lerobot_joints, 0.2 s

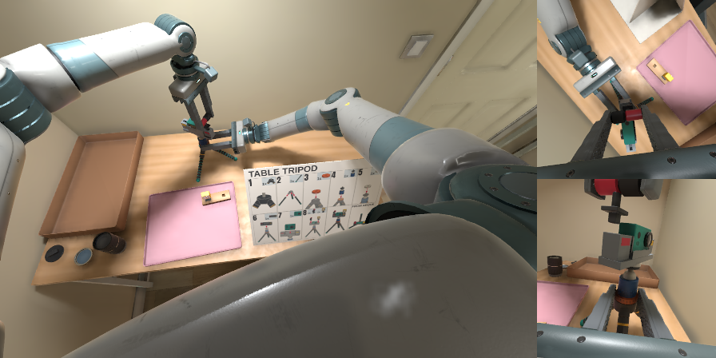R joints 61 23 -114 54 37 46 -147, 713 -8 938, 30 94 -13, 95 -31 0, 40. L joints 87 5 -97 70 90 -83 -71, 675 -41 1086, -1 0 -100, -70 72 1, 54. Torso joints 903. Base. Camera 119 -28 1610, 44 -19 -87, -40 -92 0
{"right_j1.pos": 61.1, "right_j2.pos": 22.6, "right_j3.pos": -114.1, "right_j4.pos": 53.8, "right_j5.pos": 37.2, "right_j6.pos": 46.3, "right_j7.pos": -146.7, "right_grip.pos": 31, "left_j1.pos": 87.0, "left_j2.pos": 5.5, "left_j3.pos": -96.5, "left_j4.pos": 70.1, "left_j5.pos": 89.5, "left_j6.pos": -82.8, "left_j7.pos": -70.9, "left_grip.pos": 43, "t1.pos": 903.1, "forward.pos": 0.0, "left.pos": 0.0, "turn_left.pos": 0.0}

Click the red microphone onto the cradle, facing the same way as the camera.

{"right_j1.pos": 61.3, "right_j2.pos": 22.6, "right_j3.pos": -114.4, "right_j4.pos": 54.0, "right_j5.pos": 37.0, "right_j6.pos": 46.1, "right_j7.pos": -146.5, "right_grip.pos": 24, "left_j1.pos": 86.5, "left_j2.pos": 4.9, "left_j3.pos": -96.5, "left_j4.pos": 68.6, "left_j5.pos": 89.1, "left_j6.pos": -82.3, "left_j7.pos": -72.8, "left_grip.pos": 36, "t1.pos": 903.1, "forward.pos": 0.2, "left.pos": 0.0, "turn_left.pos": 0.0}
